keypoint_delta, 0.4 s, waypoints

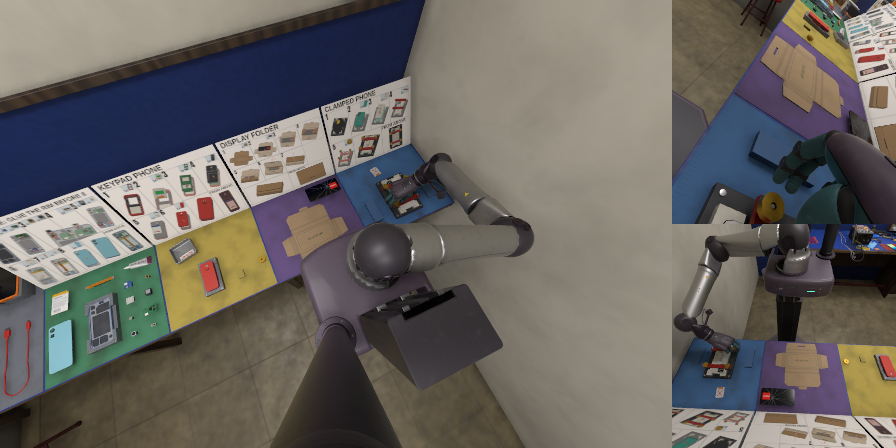R 260 870 438, -3 100 -1, -95 -3 -30, 37, tips 15 20 124, 24 73 125, 6 72 125, -10 40 58, -22 39 53. Base. Camera 933, 0 93 36, 100 0 0

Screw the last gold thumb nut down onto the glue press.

R393471464502501508500501490t500499500i500500500m500501500r500500506l500500504 B500500500
